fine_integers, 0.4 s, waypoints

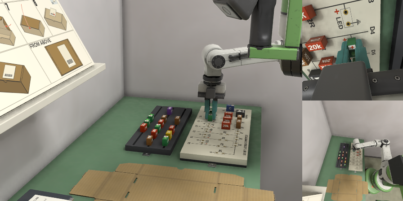R 600 -370 20, 0 0 -100, 100 1 0, 15. Base. Camera 439 1061 530, 25 -92 -30, -96 -26 0
60019,-37012,1978,22145,22264,0,1463,0,0,0

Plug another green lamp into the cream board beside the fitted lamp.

60041,-37032,2144,22148,22262,5,2985,-1,7,2
